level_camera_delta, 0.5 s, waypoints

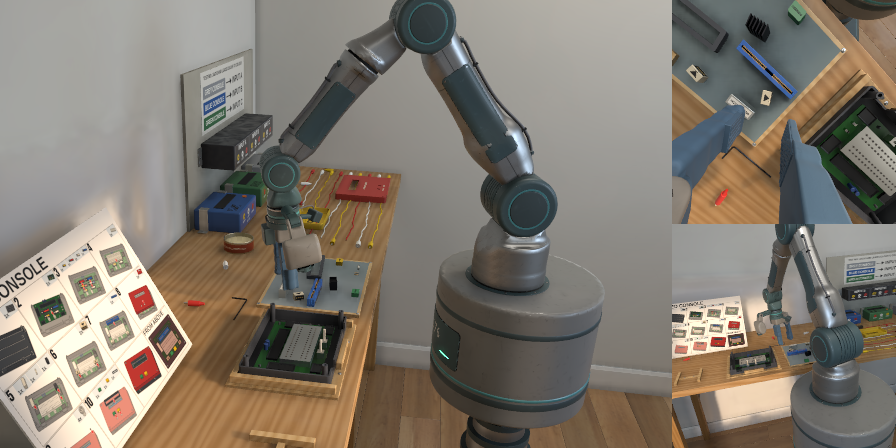R -72 598 1254, 9 99 7, 31 4 -95, 49. Base. Camera 660, 1 35 94, 100 -4 0

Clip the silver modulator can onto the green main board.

R476511545495544511500 B500500500
